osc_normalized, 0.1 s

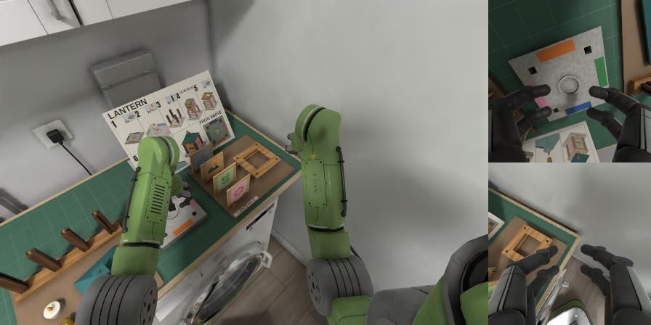R 584 -291 199, 52 -24 -82, -43 -90 0, 34, tips 18 -25 146, 18 25 147, -18 25 147, -18 -25 147. L 534 153 74, 7 14 -99, -22 97 12, 53, tips 18 34 134, 18 -35 134, -18 -35 134, -18 34 134. Base. Camera 111 -14 719, 65 -11 -75, -17 -98 0

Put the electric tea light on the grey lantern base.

[0.000, 0.000, 0.000, 0.000, 0.000, 0.000, 0.46, 0.000, 0.000, 0.000, 0.000, 0.000, 0.000, 0.000, 0.000, 0.000, 0.000, 0.000, 0.000, -0.002, -0.014, 0.031, 0.067, 0.002, -0.213, 0.15, 0.000, 0.000, 0.000, 0.000, 0.000, 0.000, 0.000, 0.000, 0.000, 0.000, 0.000, 0.000, 0.000, 0.000, 0.000]
